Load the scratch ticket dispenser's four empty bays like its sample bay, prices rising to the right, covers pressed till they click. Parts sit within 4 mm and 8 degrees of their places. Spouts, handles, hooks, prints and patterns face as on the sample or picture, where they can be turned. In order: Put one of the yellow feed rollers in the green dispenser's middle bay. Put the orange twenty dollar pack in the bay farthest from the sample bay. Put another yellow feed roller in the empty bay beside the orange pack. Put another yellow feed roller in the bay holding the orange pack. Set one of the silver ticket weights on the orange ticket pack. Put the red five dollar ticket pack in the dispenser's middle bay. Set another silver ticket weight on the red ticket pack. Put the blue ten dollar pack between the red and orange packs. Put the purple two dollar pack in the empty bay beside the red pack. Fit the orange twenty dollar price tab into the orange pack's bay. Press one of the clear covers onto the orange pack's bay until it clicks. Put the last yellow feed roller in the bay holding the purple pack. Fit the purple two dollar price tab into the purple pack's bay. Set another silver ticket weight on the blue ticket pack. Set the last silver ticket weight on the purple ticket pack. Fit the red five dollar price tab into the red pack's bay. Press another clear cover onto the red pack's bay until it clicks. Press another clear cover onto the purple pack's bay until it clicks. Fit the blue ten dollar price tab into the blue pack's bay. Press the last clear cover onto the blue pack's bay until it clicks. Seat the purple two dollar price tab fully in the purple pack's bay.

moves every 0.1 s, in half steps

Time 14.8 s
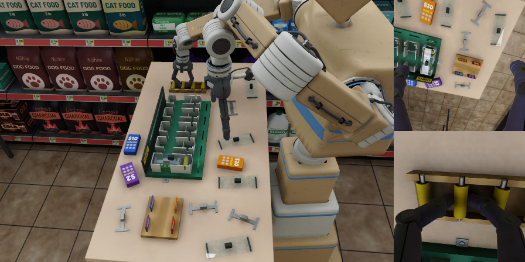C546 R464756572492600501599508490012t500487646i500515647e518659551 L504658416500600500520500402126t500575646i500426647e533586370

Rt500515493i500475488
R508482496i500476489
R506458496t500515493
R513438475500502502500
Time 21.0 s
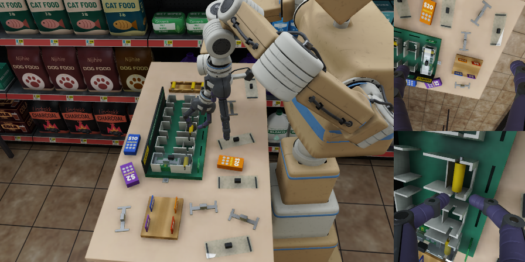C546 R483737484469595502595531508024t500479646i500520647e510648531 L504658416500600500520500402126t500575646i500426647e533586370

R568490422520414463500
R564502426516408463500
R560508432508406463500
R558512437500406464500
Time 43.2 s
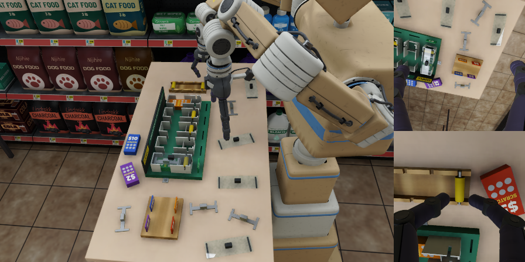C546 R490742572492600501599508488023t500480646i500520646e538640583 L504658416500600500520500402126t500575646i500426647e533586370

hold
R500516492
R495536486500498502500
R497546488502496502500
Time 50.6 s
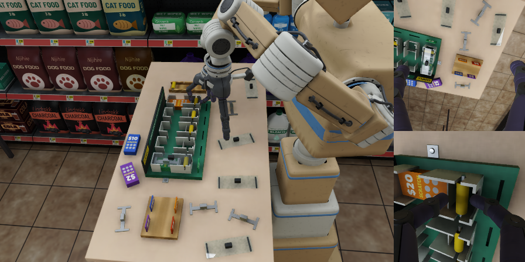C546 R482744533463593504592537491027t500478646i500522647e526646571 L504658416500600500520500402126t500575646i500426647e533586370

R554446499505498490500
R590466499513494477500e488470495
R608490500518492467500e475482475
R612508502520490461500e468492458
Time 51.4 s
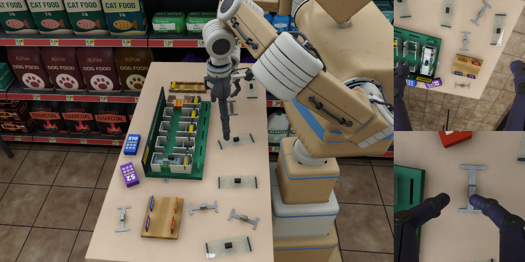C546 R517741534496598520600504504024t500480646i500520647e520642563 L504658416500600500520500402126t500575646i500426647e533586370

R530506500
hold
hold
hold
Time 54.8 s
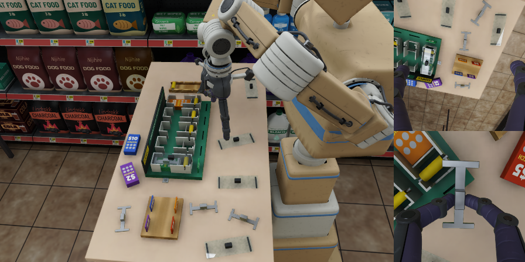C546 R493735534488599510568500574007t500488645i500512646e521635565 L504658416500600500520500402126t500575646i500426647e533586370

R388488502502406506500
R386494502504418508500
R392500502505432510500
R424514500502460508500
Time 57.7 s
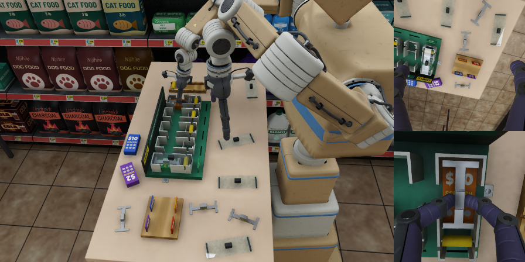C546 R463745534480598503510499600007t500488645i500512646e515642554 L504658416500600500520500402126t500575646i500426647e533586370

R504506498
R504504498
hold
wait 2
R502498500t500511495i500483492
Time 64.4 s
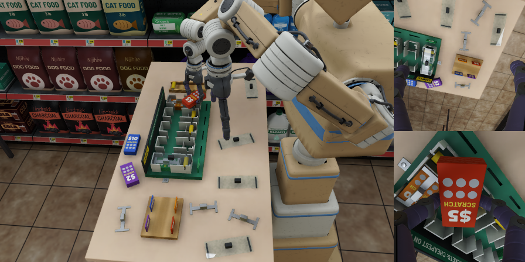C546 R478734521491600495557501418042t500471645i500530646e520643562 L504658416500600500520500402126t500575646i500426647e533586370

R434492396496594508500
R432492392496590508500
R434498396496574508500
R438504403496558508500
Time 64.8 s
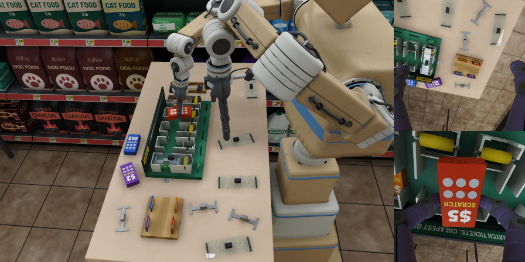C546 R463734500485599500501500400042t500471645i500530646e511647538 L504658416500600500520500402126t500575646i500426647e533586370

R456514428498536506500
R476522463
R491516486
hold
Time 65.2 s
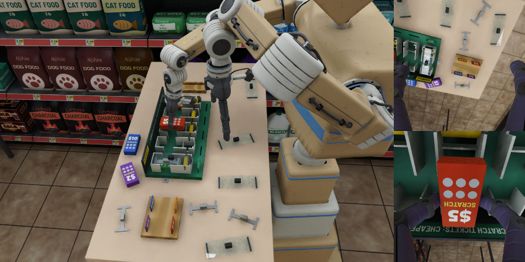C546 R458738492484599502491500400042t500471645i500530646e510650520 L504658416500600500520500402126t500575646i500426647e533586370

hold
hold
hold
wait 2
R504498504
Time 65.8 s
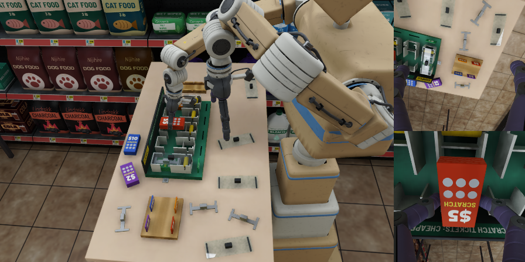C546 R458738492484599501491500400042t500471645i500530646e510650520 L504658416500600500520500402126t500575646i500426647e533586370

hold
hold
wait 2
R506500502500502500500
R506504502
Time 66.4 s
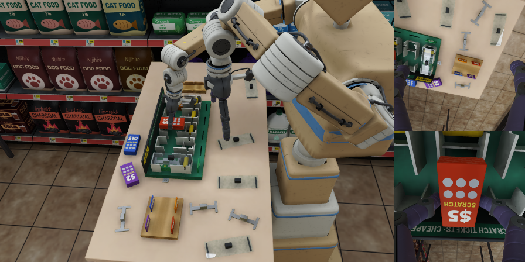C546 R458738492484599502491500400042t500471645i500530646e510650521 L504658416500600500520500402126t500575646i500426647e533586370

R506506502
R506508502
R506508502
R504508502
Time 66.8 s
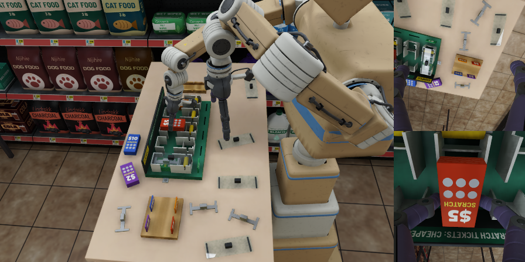C546 R458740493484599502490500401042t500471645i500530646e510651520 L504658416500600500520500402126t500575646i500426647e533586370

R504508500500500500500
R504508500
R504508500
R506508502
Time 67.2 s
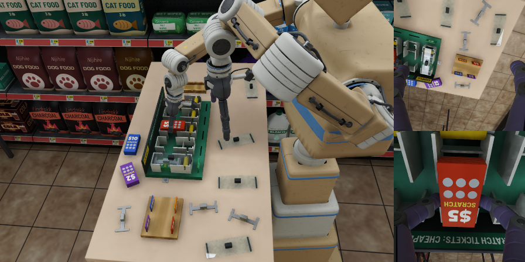C546 R458742492484599502490500400042t500471645i500530646e511653519 L504658416500600500520500402126t500575646i500426647e533586370

R506508502
R504508502
R504508500
R504508500
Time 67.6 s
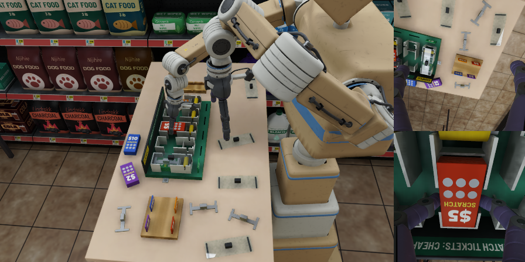C546 R458745493484599502490500401042t500471645i500530646e511654517 L504658416500600500520500402126t500575646i500426647e533586370

R506508502
R506508502
R506508502
R504506502
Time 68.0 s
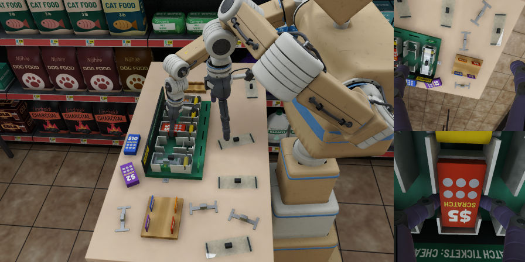C546 R458748492484599502490500400042t500471645i500530646e512656516 L504658416500600500520500402126t500575646i500426647e533586370

R504506502
R506508500
R506508502
R506506502
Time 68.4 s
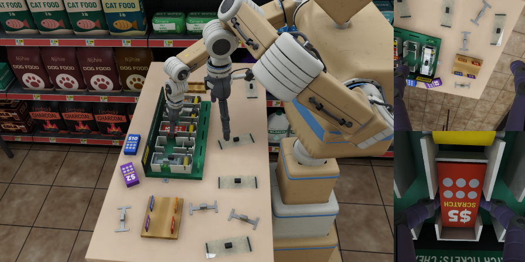C546 R458750492484599502490500400042t500471645i500530646e513657514 L504658416500600500520500402126t500575646i500426647e533586370

R506502502
hold
hold
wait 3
R508496502
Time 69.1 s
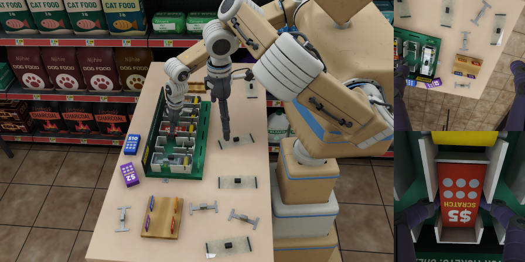C546 R458751492484599502490500400042t500471645i500530646e513658513 L504658416500600500520500402126t500575646i500426647e533586370

hold
hold
Rt500515496i500477494 L508520492500504500500t500498500i500503500e495506488
R506494502t500507499i500490498 L511546481500510500500t500488500i500512500e495510474
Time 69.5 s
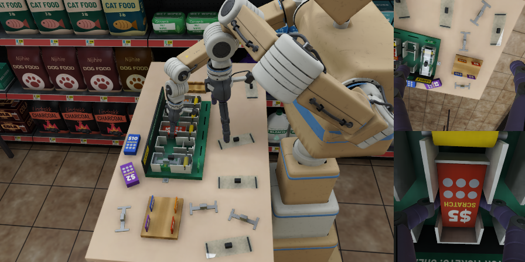C546 R458751492484599502490500400042t500471645i500530646e513658513 L504659415500600500519500402126t500574646i500427647e533586369

R506488502t500499500i500501500 L516580467500522500500t500488500i500512500e490524459
R506476502t500497500i500502500 L519604455500532502500t500489500i500511500e481544451
R508452502t500496500i500504500 L521616451500540502500t500493500i500511500e475560447
R516432503500498498500i500504500 L521620451500546502500t500494500i500511500e473566451
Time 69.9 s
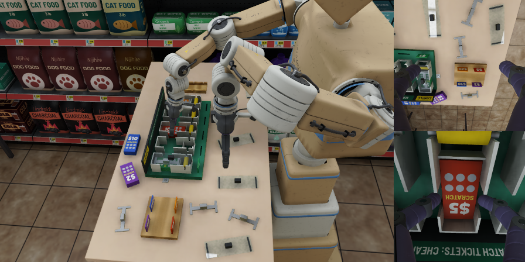C546 R459745492484599502490500400049t500467646i500533646e512655517 L508682406499600500495500400100t500559646i500443647e530594360

R544420507502482496500t500497500i500503500 L521618451500548502500t500495500i500511500e476568457
R575416512504464492500e491442583 L523620451500546502500t500494500i500511500e478572461
R599424516505446490500t500498500e494428578 L523616453500542502500t500493500i500511500e480574465
R613438520507436486500e499414558 L522606457500534502500t500492500i500511500
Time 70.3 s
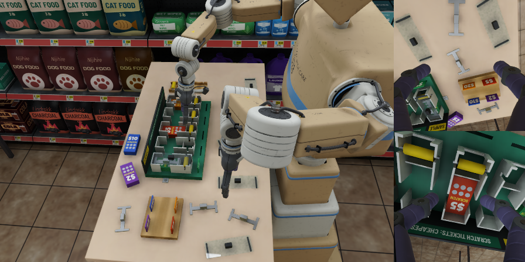C546 R471731494487599501512502401053t500465646i500535646e510643534 L511705397499600501467500406082t500553646i500454647e526608351

R619448519507428484500e505416548 L516580467500524502500t500492500i500511500
R619454519505428484500e510422537 L511554477500514502500t500492500i500512500
R615456519503436484500e512438533 L507526488t500492500i500512500
R605458518501446486500e514450527 Lt500492500i500512500
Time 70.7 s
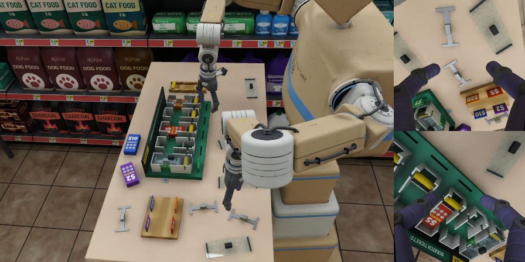C546 R497720498496600500561502421054t500464646i500535646e512628543 L513718391498600501455500411057t500542646i500469647e525618347

R581468513501462490500e509472520 Lt500490500i500512500
R557480511502478492500e507486512 Lt500488500i500506500
R528486504e502494506 Lt500488500i500506500
R512496501500496496500 Lt500487500
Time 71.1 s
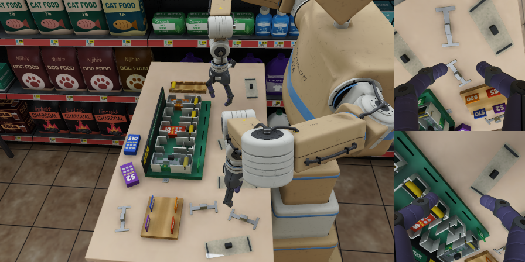C546 R507716500500600500572500430054t500464646i500535646e513623547 L513718392498600501455500410034t500529647i500478647e525618347

Lt500496499i500508498
Lt500490497i500517494
Lt500497500i500499500
Li500495501
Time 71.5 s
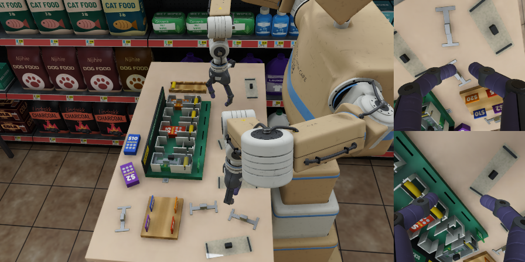C546 R507717500501600500572499431054t500464646i500535646e513623547 L513718392498600501456500410017t500520645i500486645e525617347

R502498500 L502496502i500491503
R500498498
hold
L502498502
hold
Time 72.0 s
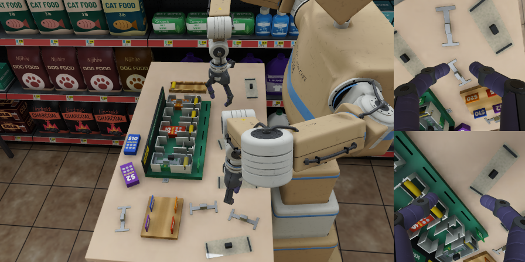C546 R506717499501600500572499431054t500464646i500535646e513623547 L513718392498600501456500410024t500521646i500480647e524617348

hold
B500500498
B500500492
B500500483
B500500473
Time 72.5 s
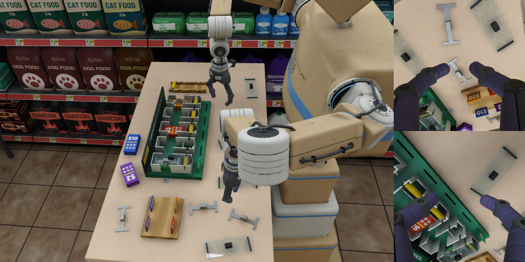C546 R507717500501600500571499430054t500464646i500535646e515623548 L512718393498600501454500411024t500521646i500480647e522617349

B500500464
L502496502 B500500455
B500500446
B500500438
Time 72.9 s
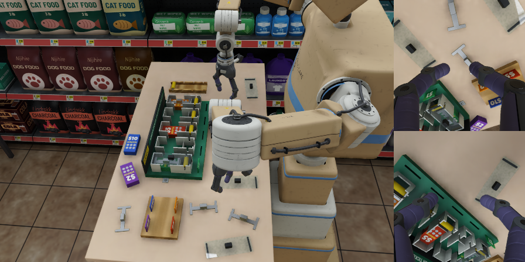C546 R514717511501600500561499421054t500464646i500535646e528623557 L505718404498600501443500418024t500521646i500480647e509617358

B499500433
B499500427
B500500420
B500500418
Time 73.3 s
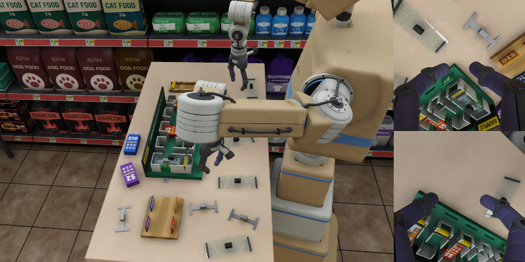C546 R526717523501600500546499411054t500464646i500535646e551623567 L497717419498600502429500430024t500521646i500480647e491617377

B500500416
B499500414
B499500414
B500500417
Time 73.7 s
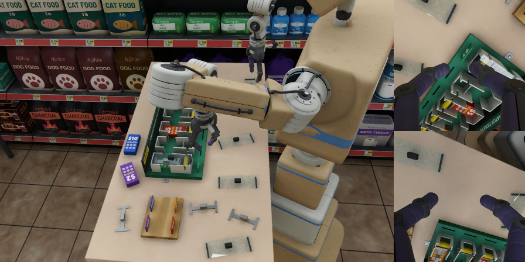C546 R547717538500600499521499402054t500464646i500535646e579623573 L492718445499600502413500451024t500521646i500480647e476617403

B500500418
B500500421
B499500426
B499500433
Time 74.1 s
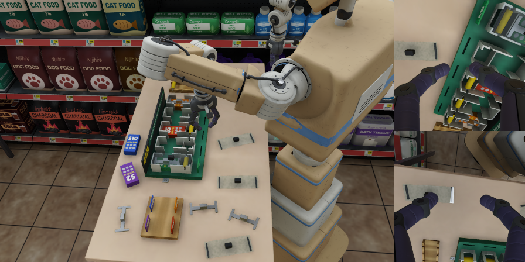C546 R567717545500600499498499400054t500464646i500535646e606623572 L492717468499600502404500472024t500521646i500480647e467617429

B500500439
B500501446
B500500456
B500500465
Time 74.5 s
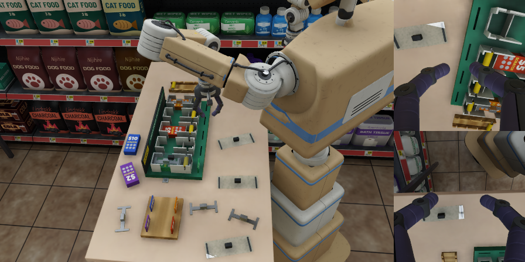C546 R582717547500600499482499402054t500464646i500535646e625623568 L496717483500600502401500488024t500521646i500480647e465617449

B500500474
B500500484
B500500494
hold
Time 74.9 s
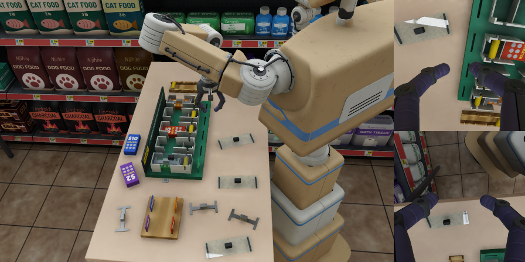C546 R587717548500600499477499403054t500464646i500535646e631623566 L497717487500600502400500493024t500521646i500480647e465617455

hold
hold
hold
L487502479
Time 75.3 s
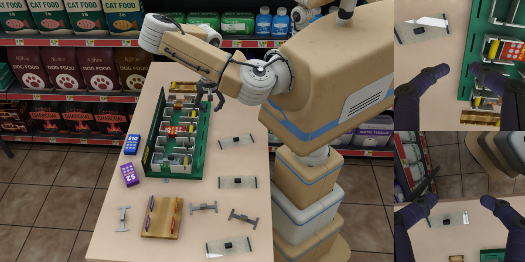C546 R586717548500600499477499403054t500464646i500535646e631623566 L497717487500600502400500493024t500521646i500480647e465617455

L465506454502500500500
L439514421504500500500e450534395
L424518402504500500500e446552355
L416520389504500502500e462558334
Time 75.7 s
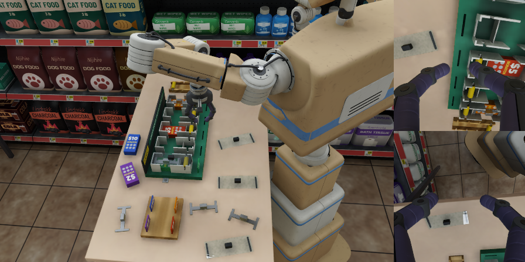C546 R586717548500600499477499403054t500464646i500535646e631623566 L488720476500600504400501493024t500521646i500480647e456624435

L414520389506500502500
L416520391506500502500
L416520391506500502500
L414522389506500502500
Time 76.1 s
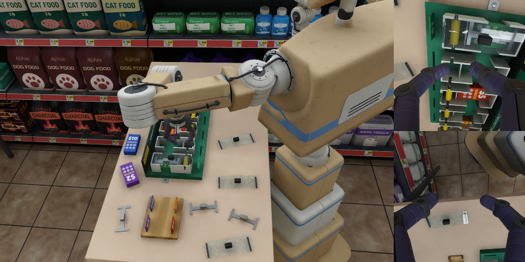C546 R586716547500600499477499403054t500464646i500535646e631623566 L468725451500600509400501493024t500521646i500480647e458634397

L416522389506498502500
L416520389506498504500e562524400
L414520389506500504500e556514427
L410518389506500504500
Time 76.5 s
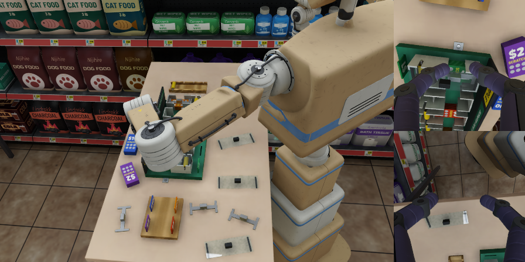C546 R586716547500600499477499403054t500464646i500535646e631623566 L452729431500599514400501493025t500521646i500480647e471641374

L412520391506500504500
L412520389506500504500
L412520391
L416524399504500502500e474498530
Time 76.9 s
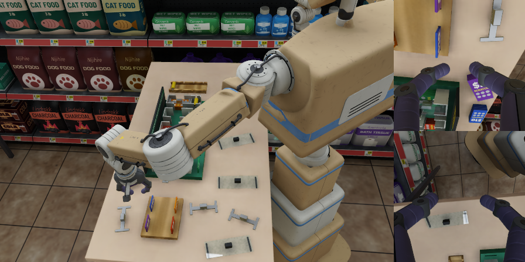C546 R586717547500600499477499403054t500464646i500535646e631623566 L432735406500598519400501493025t500521646i500480647e475641370

L423530406504498502500
L442534433502498504500
L466532462500500504500
L485518487
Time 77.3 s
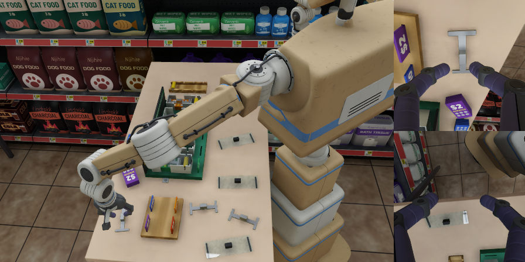C546 R586717547500600499477499403054t500464646i500535646e631623566 L420743391499598521400501492025t500521646i500480647e468641379

hold
hold
hold
hold
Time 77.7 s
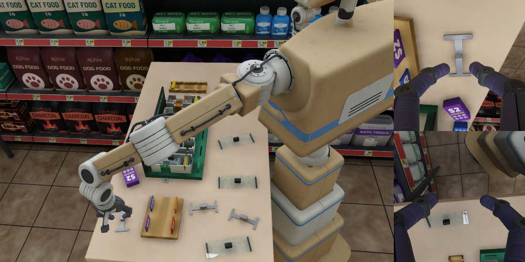C546 R586717547500600499477500403054t500464646i500535646e631623566 L419744391499598521400500492025t500521646i500480647e467641380

hold
L504494502
L504494504
hold
hold
